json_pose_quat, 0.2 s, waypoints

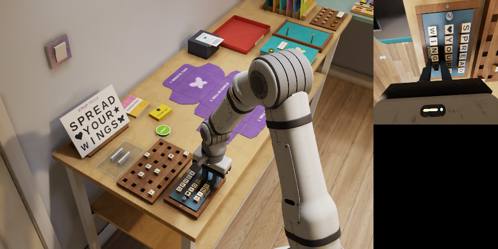R 430 -225 41, 1 0 -100, 100 0 1, 23. Base. Camera 99 466 993, 38 -63 -68, -84 -54 2
{"arm": {"position": [0.430, -0.225, 0.041], "rotation": [0.002, 0.708, 0.706, 0.004], "gripper": 0.023}, "base": [0.000, 0.000, 0.000]}

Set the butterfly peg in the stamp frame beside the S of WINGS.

{"arm": {"position": [0.430, -0.225, 0.052], "gripper": 0.030}}
